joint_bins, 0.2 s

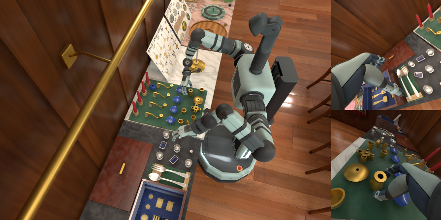R joints 114 4 -25 109 -65 -9 -53, 382 -156 54, -35 23 -91, 55 83 0, 54, tips 13 6 105, 20 73 105, 5 72 105, -8 34 56. L joints 170 71 47 115 84 -11 -50, 423 370 355, 0 0 -100, -100 -1 0, 81, tips 13 10 103, 18 -89 104, 3 -89 105, -11 -90 102. Torso joints 718. Base. Camera 465 883 1344, 5 -56 -83, -100 -6 -2

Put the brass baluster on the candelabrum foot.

119 128 131 127 130 135 123 171 128 128 128 128 128 128 128 128 128 128 128 128 128 128 128 128 128 128 128 255 128 128 128 128 128 128 128 128 128 128 128 128 128 128 128 128
